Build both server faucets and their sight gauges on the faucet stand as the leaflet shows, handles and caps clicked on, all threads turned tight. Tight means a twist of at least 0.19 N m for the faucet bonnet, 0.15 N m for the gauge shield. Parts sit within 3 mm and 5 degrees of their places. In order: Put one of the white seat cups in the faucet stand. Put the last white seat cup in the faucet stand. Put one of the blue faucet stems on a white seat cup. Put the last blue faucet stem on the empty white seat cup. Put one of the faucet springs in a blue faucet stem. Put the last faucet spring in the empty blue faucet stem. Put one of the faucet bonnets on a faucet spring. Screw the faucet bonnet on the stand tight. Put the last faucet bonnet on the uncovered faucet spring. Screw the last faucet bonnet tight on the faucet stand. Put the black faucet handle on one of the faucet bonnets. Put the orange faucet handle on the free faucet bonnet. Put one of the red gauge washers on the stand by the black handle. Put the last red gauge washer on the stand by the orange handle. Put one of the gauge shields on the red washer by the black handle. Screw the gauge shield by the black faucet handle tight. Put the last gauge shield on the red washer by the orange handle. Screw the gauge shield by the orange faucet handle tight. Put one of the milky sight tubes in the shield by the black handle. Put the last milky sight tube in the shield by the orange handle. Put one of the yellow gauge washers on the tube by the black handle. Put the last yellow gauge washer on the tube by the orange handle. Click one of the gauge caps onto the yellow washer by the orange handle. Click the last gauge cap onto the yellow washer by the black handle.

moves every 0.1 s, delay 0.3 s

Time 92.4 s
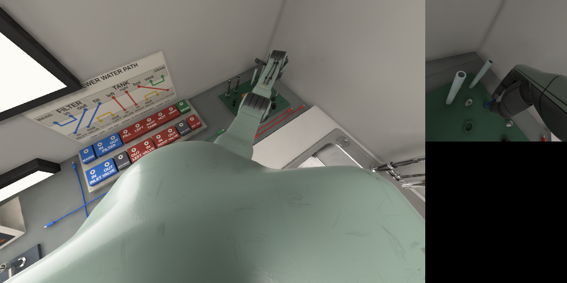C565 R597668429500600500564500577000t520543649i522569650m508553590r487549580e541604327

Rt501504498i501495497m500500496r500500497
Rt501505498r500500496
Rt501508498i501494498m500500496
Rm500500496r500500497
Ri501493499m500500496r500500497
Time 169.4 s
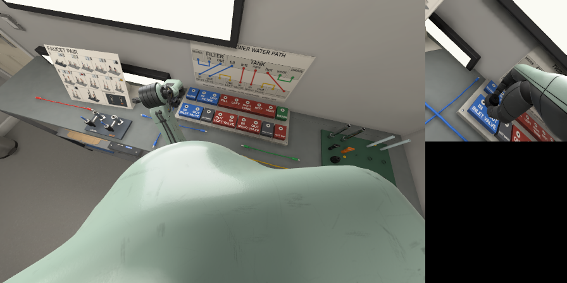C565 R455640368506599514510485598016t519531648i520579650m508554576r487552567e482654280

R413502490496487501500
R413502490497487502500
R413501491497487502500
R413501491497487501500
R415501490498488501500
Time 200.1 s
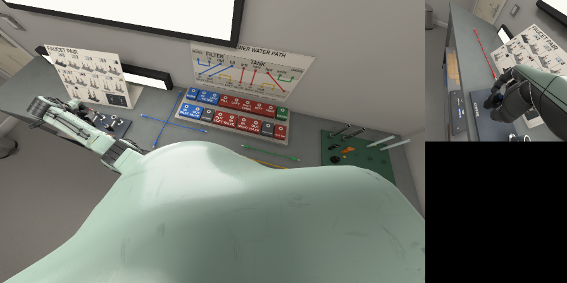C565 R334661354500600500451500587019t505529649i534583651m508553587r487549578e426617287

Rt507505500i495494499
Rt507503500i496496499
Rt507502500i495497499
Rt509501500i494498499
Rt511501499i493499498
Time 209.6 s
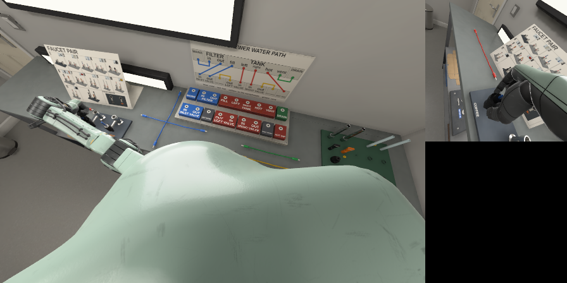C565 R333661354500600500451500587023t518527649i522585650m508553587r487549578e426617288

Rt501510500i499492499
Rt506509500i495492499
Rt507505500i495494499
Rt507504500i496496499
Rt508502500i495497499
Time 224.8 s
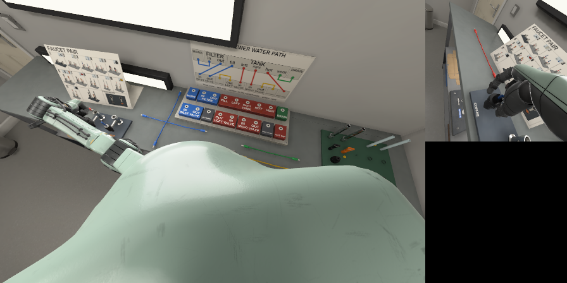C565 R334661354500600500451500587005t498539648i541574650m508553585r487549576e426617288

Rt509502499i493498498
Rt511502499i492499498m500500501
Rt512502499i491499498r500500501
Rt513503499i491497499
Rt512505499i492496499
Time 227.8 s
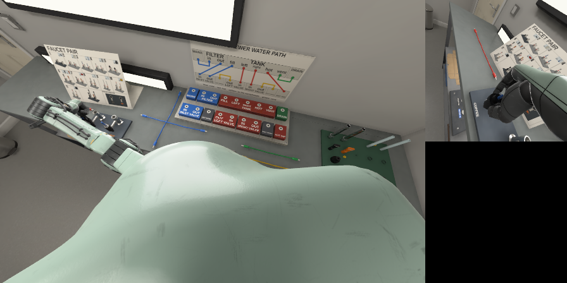C565 R334662354500600500451500587017t518531648i521582650m508553587r487549578e426617287

Rt484504500i515496500
Rt481509500i518492500
Rt486511500i513490500
Rt495510499i504491499
Rt503509499i497492499
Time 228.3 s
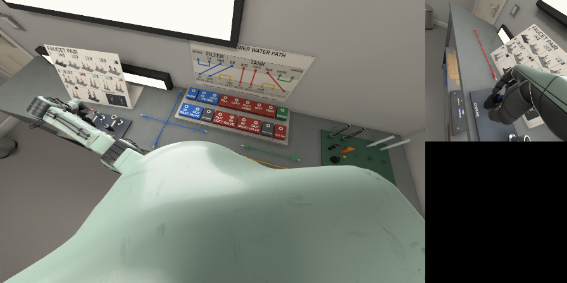C565 R333661354500600500451500587022t511528649i529585650m508553587r487549578e426617288

Rt507508499i495492498
Rt507504500i496495499
Rt507503500i496496499
Rt508502500i495498499
Rt510501500i493499499
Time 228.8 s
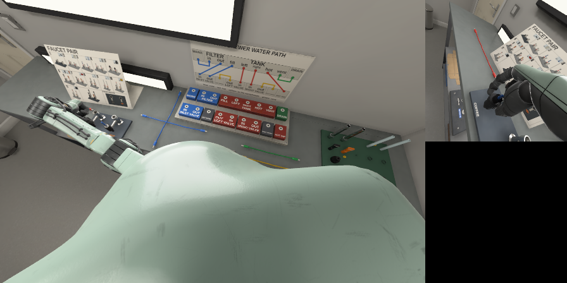C565 R334662354500600500451500587003t499540648i539573650m508553587r487549578e426617288

Rt512501499i492499498
Rt513502499i491498498
Rt513503499i491497499
Rt512505499i492495499
Rt510506499i494494499
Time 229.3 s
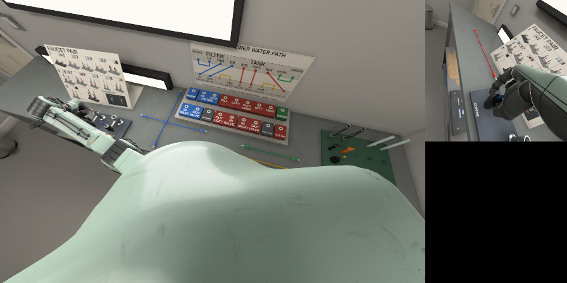C565 R334662354500600500451500587011t505535648i533578650m508553587r487549578e426617287

Rt505499500i496501500
Rt502496500i498504500
Rt501495499i500504499
Rt495497499i505502499
Rt487501500i513499500
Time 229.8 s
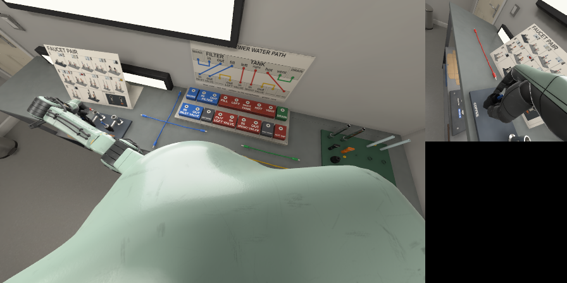C565 R334662354500600500451500587017t519531649i521582650m508553587r487549578e426617287

Rt481507500i518493500
Rt483510500i516490500
Rt492510500i508491500
Rt501509500i500492499
Rt506509500i495492499
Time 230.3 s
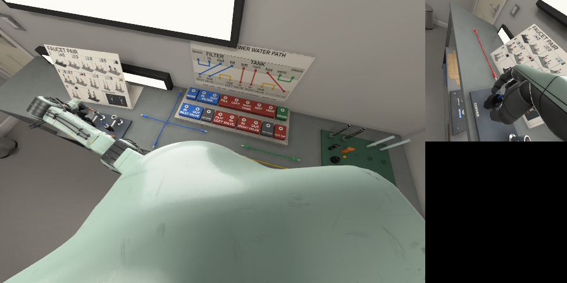C565 R333661354500600500451500587020t506529648i534583650m508553587r487549578e426617287

Rt507506500i495494499
Rt506504500i496496499
Rt507503500i495497499
Rt509502500i494498499
Rt511501499i493499498
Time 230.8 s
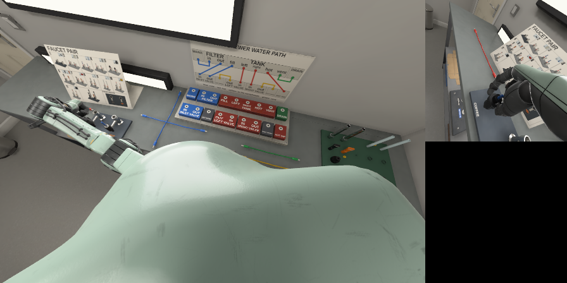C565 R333661354500600500451500587004t500540648i539572650m508553587r487549578e426617288

Rt512502498i491499498
Rt513503498i491498498
Rt512504499i491496499
Rt510506499i493495499
Rt505499500i495501500
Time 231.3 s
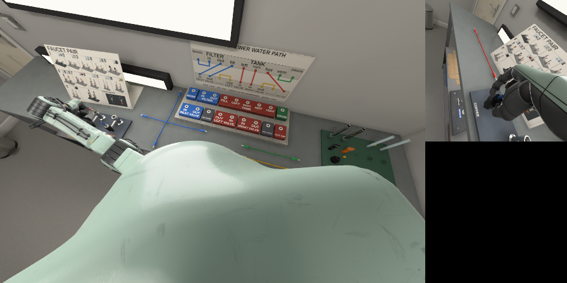C565 R334662354500600500451500587013t508534648i532578650m508553587r487549578e426617287

Rt503497500i498502500
Rt501495500i499504500
Rt498496500i502503500
Rt490499500i509501500
Rt483505500i517495500
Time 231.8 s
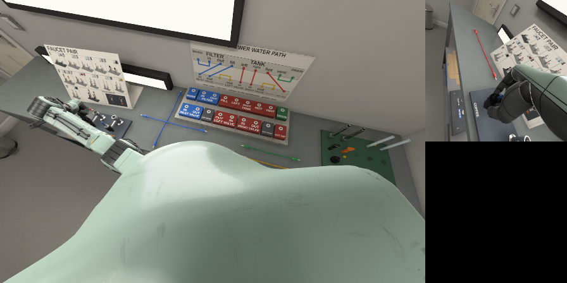C565 R334662354500600500451500587019t519530648i521583650m508553587r487549578e426617287

Rt481510500i518491500
Rt488511499i512490499
Rt497510499i502491499
Rt504509500i496492499
Rt507508500i495492499
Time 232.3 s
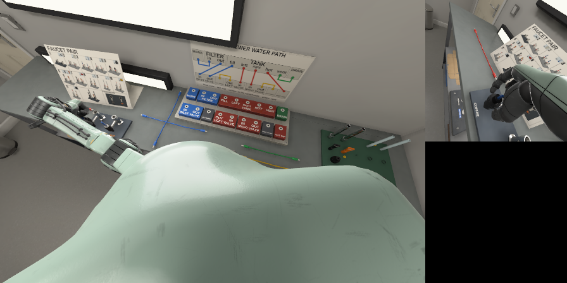C565 R334661354500600500451500587017t502531649i538581651m508553587r487549578e426617287

Rt507504500i496496499
Rt507503500
Rt507502500i495497499
Rt508502500i494498499
Rt510502499i494498498
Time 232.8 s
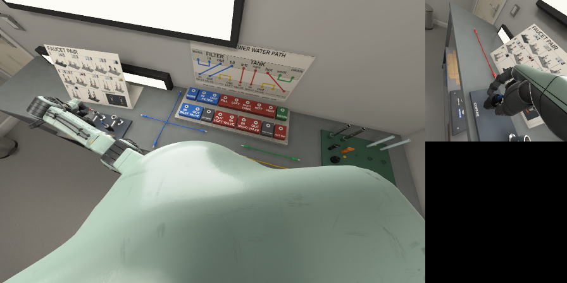C565 R334661354500600500451500587003t500540648i539572650m508553587r487549578e426617288

Rt510503499i493498498
Rt510503499i493497498
Rt509504499
Rt508505499i496495499
Rt502498500i499502500
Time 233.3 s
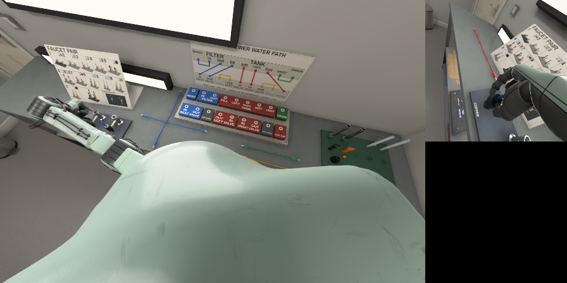C565 R334662354500600500451500587011t506535648i533578650m508553587r487549578e426617287

Rt500496500i500504500
Rt499496500i502504500
Rt495499500i505501500
Rt490503500i509497500
Rt488507500i512493500
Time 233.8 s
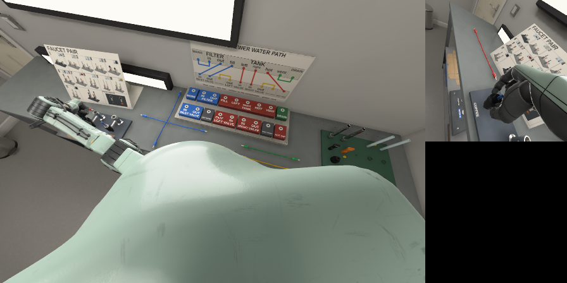C565 R334662354500600500451500587018t511531648i528582650m508553587r487549578e426617287

Rt490508500i510492500
Rt497508500i504493500
Rt503508500i497492499
Rt507509499i494492498
Rt507505500
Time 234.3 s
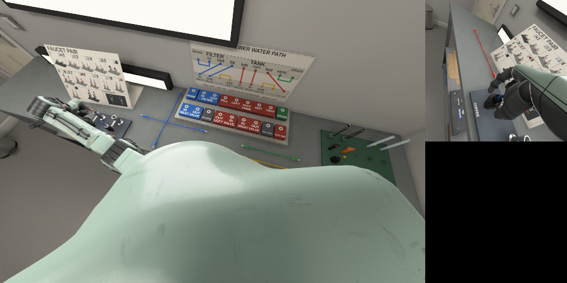C565 R333661354500600500451500587012t498534648i542578650m508553587r487549578e426617287

hold
Ri497497499
Rt506504500
Ri497497499
Rt506504500
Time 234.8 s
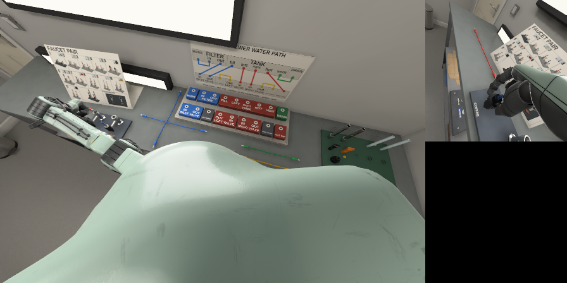C565 R334662354500600500451500587003t500540648i539572650m508553587r487549578e426617287

Rt506504500i497496499
Ri497496499
Rt506504500
Rt504506499
Rt502503499i500499499
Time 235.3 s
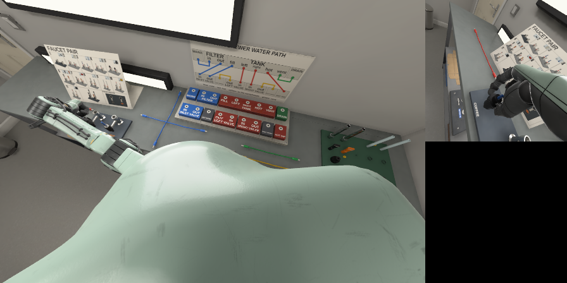C565 R334662354500600500451500587006t502538648i538573650m508553587r487549578e426617287

Rt498498500i503503500
Rt497497500i503504500
Rt501494500i499506500
Rt509492500i492508500
Rt515492500i485508500
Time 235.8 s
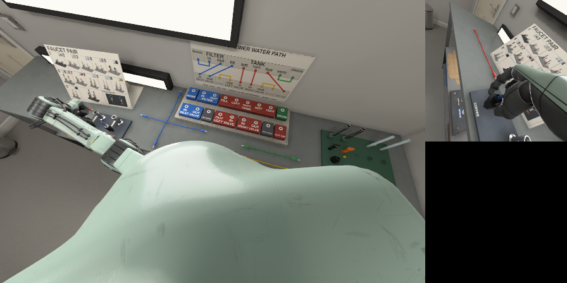C565 R334662354500600500451500587007t501537648i538575650m508553587r487549578e426617287

Rt516494500i484505500
Rt498501500i501499500
Rt503499501i496500500m500500502r500499501
Rt504499500r500499502
Rt507504500i492504500
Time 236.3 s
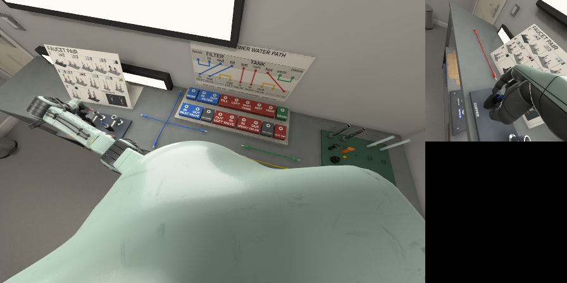C565 R334661354500600500451500587023t515528648i525586650m508553587r487549578e426617287

Rt503507500i497500500
Rt501505500i499495500
Rt501500500
Ri501494500
Rt501505499i501495499
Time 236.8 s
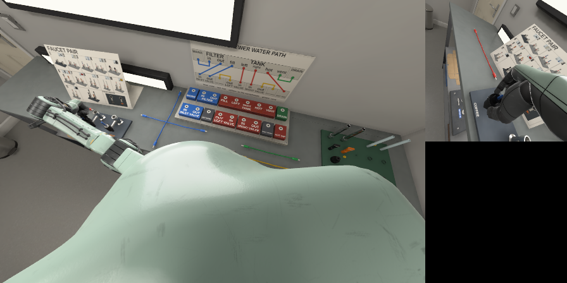C565 R334661354500600500451500587020t519531649i520587650m508553589r487548580e426617287

Rt501512498i501490498m500500497r500500497
Rt501518496i501486496m500500496r500500496
Ri502485496
Rt501517496i502484496m500500496r500500496
Rm500500496
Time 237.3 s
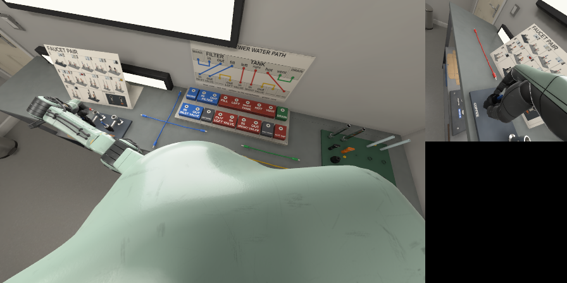C565 R334661354500600500451500587017t519531649i520583650m508553588r487548579e426617287

Rm500500496r500500497
Rm500500496r500501497
hold
Rm500500497r500501497
Rm500500497r500501497
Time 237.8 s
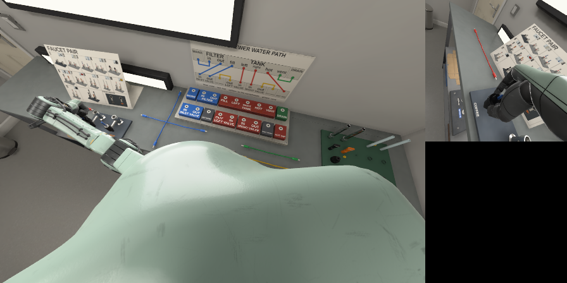C565 R334661354500600500451500587016t519533649i520582650m508553582r487549573e426617287

hold
hold
Rm500501499r500501499
hold
hold
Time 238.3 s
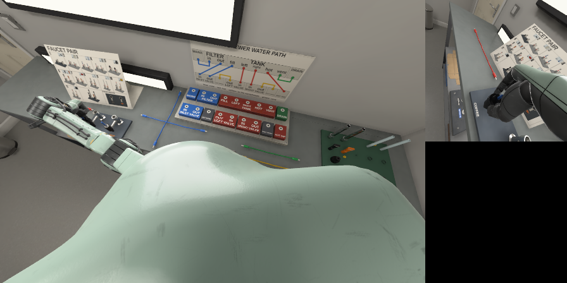C565 R334661354500600500451500587016t519533649i520582650m508553576r487550568e426617288

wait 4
R501499501
hold
hold
hold
Rt501504499i501496499m500500502r500500502
Rt500495500i500505500m500500503r500499503
Rt496496500i504504500m500500504r500499503
Rt488499500i511501500r500499502
Rt482506500i517495500m500500502r500500502
Rt482510500i517491500m500500502r500500502
Rt490511499i509490499r500500502
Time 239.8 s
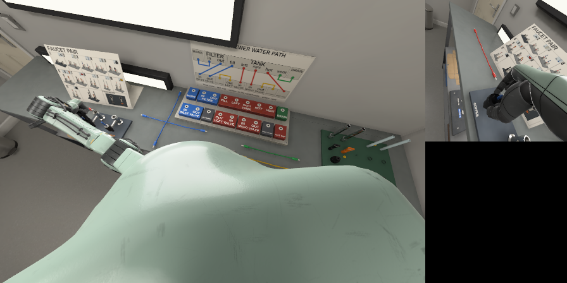C565 R334661355500600500451500587022t519529649i521586650m508554579r487550570e426617288

Rt502512500i500488499m500500502
Rt511515500i493485497r500500501
Rt513515499i492486496
Rt514509500i493490497r500500501
Ri493490496m500500501
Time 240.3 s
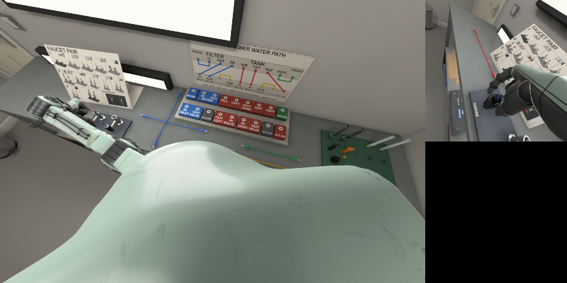C565 R334661355500600500451500587004t499540649i540574650m508554582r487550573e426617288

R500500500t515509499i492490496
Rt516510497i492490495
Rt516511496i491489495
Rt516513496i491488496
Rt515515496i492487496r500500501
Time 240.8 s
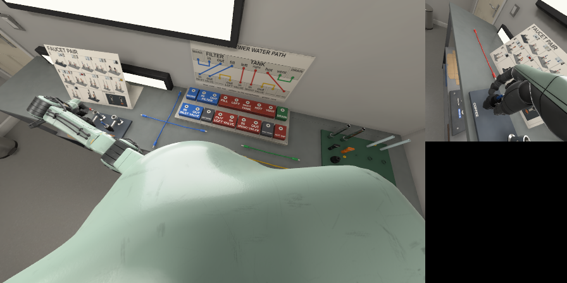C565 R334661355500600500451500587007t503539650i536575650m508554583r487550574e426617288

Rt514517496i495486496
Rt512518495
Rt505498500i497503500
Rt504496500i498506500
Rt501496500i500506500
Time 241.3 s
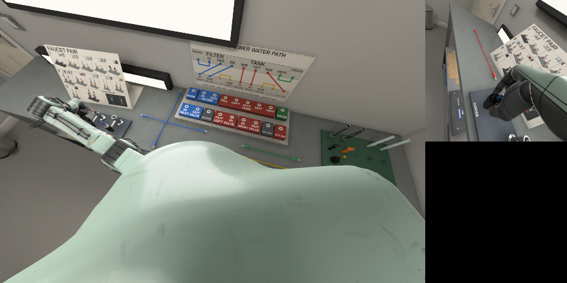C565 R334661355500600500451500587016t514533650i523581650m508554584r487550575e426617288

Rt493499500i508502500
Rt485504500i515496500
Rt481509500i517491500
Rt486510499i512490500
Rt497511499i503490499
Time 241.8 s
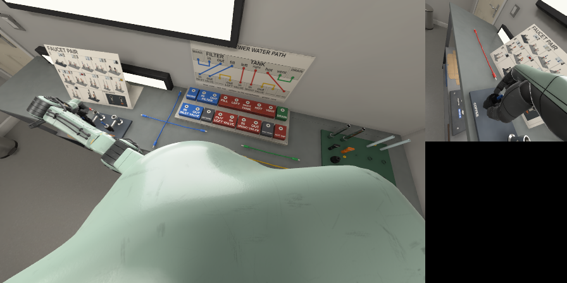C565 R334661354500600500451500587023t516528649i523587650m508554584r487550575e426617288

Rt508514499i495487497
Rt513516499i492485496
Rt514510500i493489497
Rt515509500
Rt516509499i493490496
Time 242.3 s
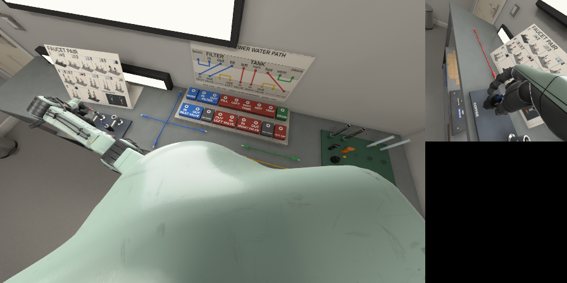C565 R334661354500600500451500587004t499541649i539574650m508554584r487550575e426617288

Rt517509498i492490495
Rt518510497i491490495
Rt519511497i491489495
Rt519512497i491488496
R500498498500501500500t519513497i493487496
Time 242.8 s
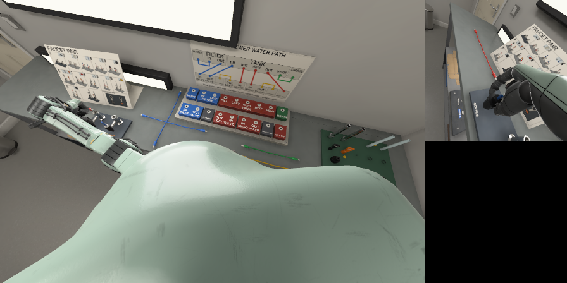C565 R334661354500600500451500587006t502539648i535576650m508554584r487550575e426617288

Rt519514497
Rt513496501i496503500
Rt512494501i497506500
Rt510494501i498506500
Rt498497500i504503500
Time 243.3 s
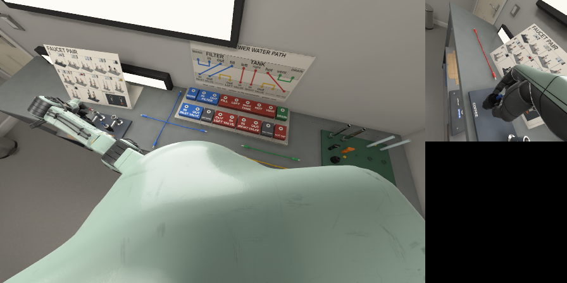C566 R334662355500600500451500587013t508535648i523580650m508554584r487550575e427617287

Rt487501500i512499500
Rt482507500i518493500
Rt483510499i516491500
Rt493511500i508490500
R500500500t504513500i498488498
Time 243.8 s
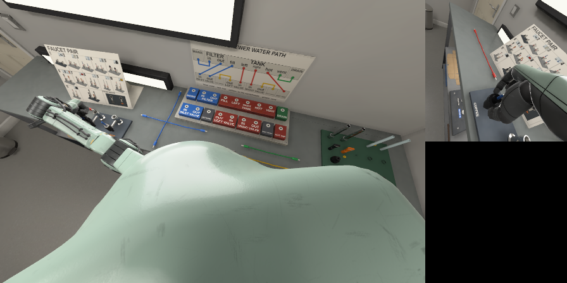C565 R334661354500600500451500587022t513529649i526586650m508554584r487550575e426617288

Rt512516499i492485496
Rt515511500i492488497
Rt514509500i493489497
Rt515509499i493490496
Rt515510499i492490496
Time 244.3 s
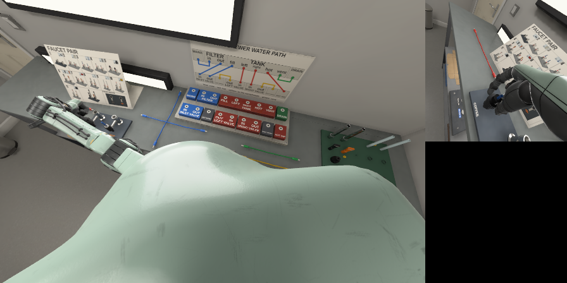C565 R334661354500600500452500588003t500542649i539573650m508554584r487550575e426617288

Rt517510498i491490496
Rt519511498i491490496
Rt519512497i491490496
Rt520513497i492488496
Rt520514497i494487496
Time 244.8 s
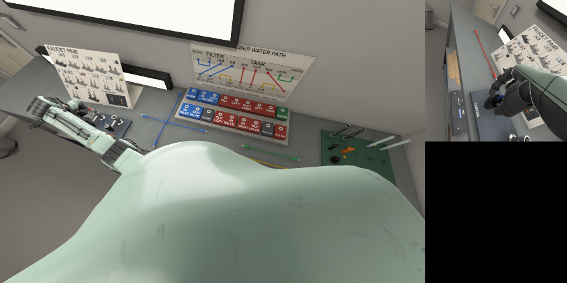C565 R333661354500600500451500587007t502538649i533575650m508554584r487550575e426617288

Rt515514497
Rt512509498i499492497
Rt511498500i498502499
Rt511493501i498507500
hold
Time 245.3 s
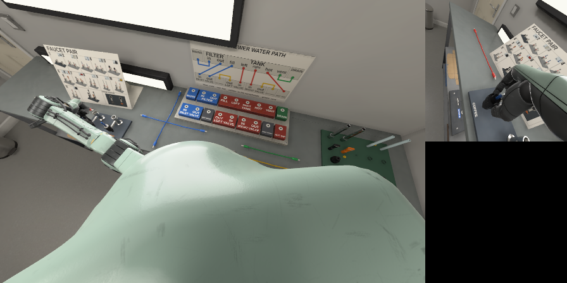C566 R334661355500600500451500587013t509535648i522580650m508554584r487550575e426617287

hold
hold
hold
hold
Rt500499500i499499500m500500502r500499502
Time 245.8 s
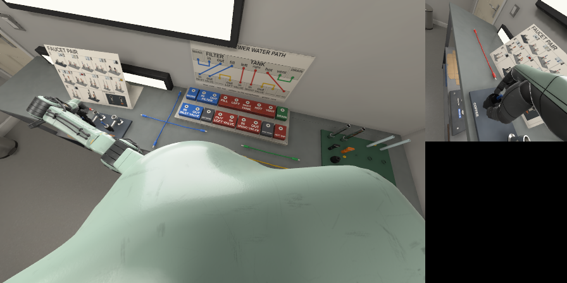C565 R334661354500600500451500587023t519528649i520587650m508554584r487550575e426617288

Rm500500503r500498504
Ri500498500
Rt500497500i500502500m500500502
Ri500502500m500500502r500500501
hold
Rm500499502
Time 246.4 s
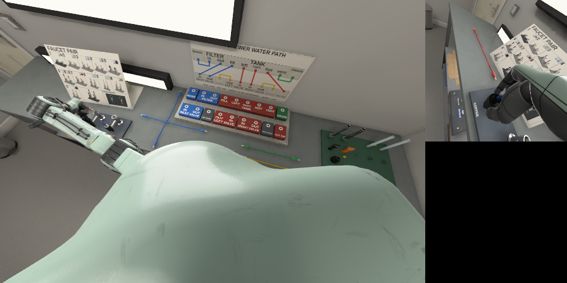C565 R334661354500600500452500588024t519527649i520586650m508554586r487548579e426617288

R500497500
R500492500
R500487500
R500482500
R500482500
R500485500
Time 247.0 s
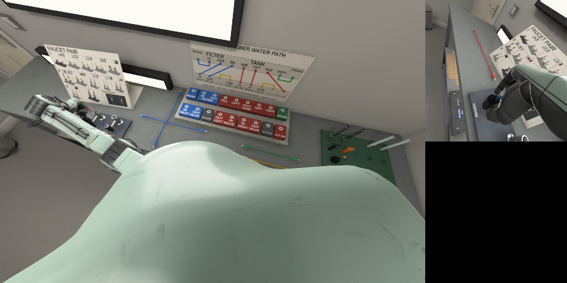C565 R334659354500600500452500588027t519524649i520588650m508553589r487548580e426616288

R500491500
hold
hold
R501498500501500500500
R504487499504500502500t500498500i500502500
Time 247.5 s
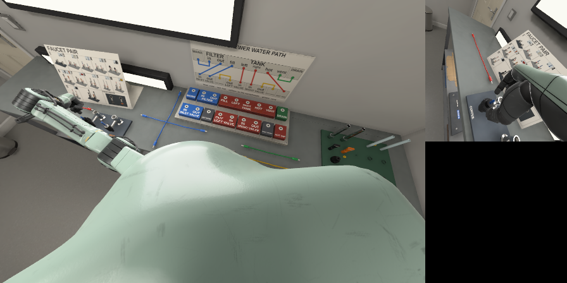C565 R334652354500600500452500588027t519524649i520588650m508553589r487548580e425615288

R510477498508501504500
R525478497508505503500i500501500
R541485497507510501500
R555493497505514500500
R564498497504516499500
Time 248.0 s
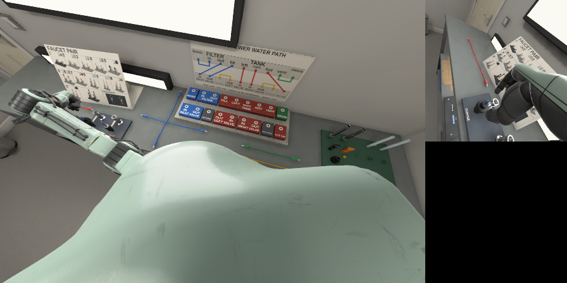C565 R337645354496600508453491588029t519523649i520590650m508553589r487548580e427619286

R571499497504518498500
R576499497504519497500
R578499497503519497500
R578499496503520497500
R579499497504520497500
